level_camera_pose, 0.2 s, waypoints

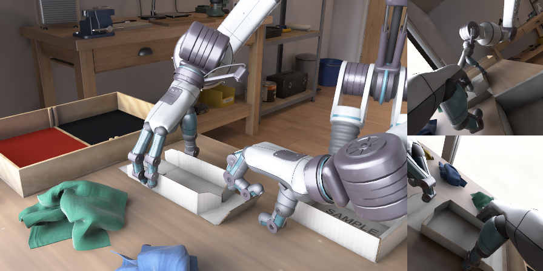R -63 368 730, -1 100 1, -68 0 -73, 99, tips 19 -5 154, 29 115 155, 5 114 155. L 75 368 598, -35 87 34, 62 49 -61, 36, tips 23 -19 141, 23 -97 143, 8 -54 93. Camera 401, 0 38 93, 100 0 0
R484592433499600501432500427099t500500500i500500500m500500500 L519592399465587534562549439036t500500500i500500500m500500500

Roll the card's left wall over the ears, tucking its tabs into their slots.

R484594432498600500432499426083t502517503i500490501m501494500 L519593399465587534563549439036t500499498i500501498m500500501
